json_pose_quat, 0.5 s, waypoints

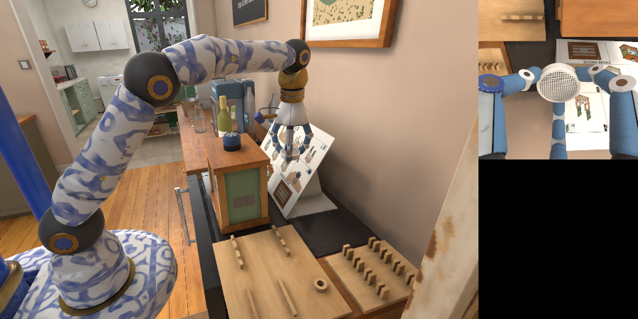R 592 102 248, 1 5 -100, 50 87 6, 48, tips 0 -31 145, 27 16 145, -28 17 145. Base. Camera 303 -470 539, 21 87 -44, 96 -27 -6
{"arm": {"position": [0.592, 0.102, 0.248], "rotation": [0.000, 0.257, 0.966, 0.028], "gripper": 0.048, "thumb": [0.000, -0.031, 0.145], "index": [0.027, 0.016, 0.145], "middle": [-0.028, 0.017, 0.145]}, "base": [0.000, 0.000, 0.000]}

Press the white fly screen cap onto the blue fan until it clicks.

{"arm": {"position": [0.498, 0.182, 0.316], "rotation": [0.003, 0.263, 0.965, 0.018], "gripper": 0.033, "thumb": [0.000, 0.008, 0.123], "index": [-0.017, -0.009, 0.111], "middle": [0.017, -0.011, 0.109]}}
